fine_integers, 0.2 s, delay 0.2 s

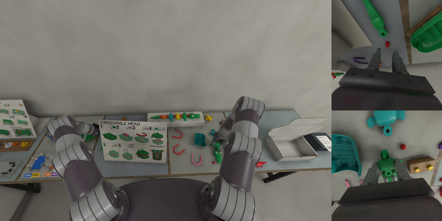R 430 -384 45, 1 -2 -100, -4 -100 2, 47. L 542 447 63, 37 -22 -90, 52 85 1, 33. Base. Head -2 49. Camera 21 -2 898, 65 -3 -76, -4 -100 0
42960,-38436,4541,31250,-596,173,4655,54162,44710,6286,7374,26056,-1576,3291,0,0,0,-385,8585

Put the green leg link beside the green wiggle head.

42891,-38306,2640,31246,-596,157,3650,54122,44778,6270,7377,26059,-1579,3291,-4,5,0,-390,8585
